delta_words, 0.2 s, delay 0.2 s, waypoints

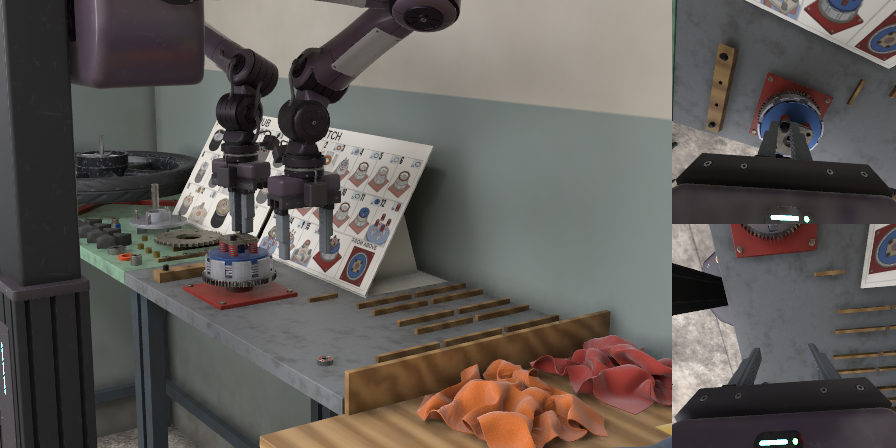R -51 377 1564, 0 100 1, 84 0 55, 66. L -173 386 1785, 0 100 -1, 75 -1 -66, 17. Base. Camera 508, 0 21 98, 100 0 0

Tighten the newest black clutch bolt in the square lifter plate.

R right 0 tipnear 1 L right 1 down 1 ccw 54 B500500500
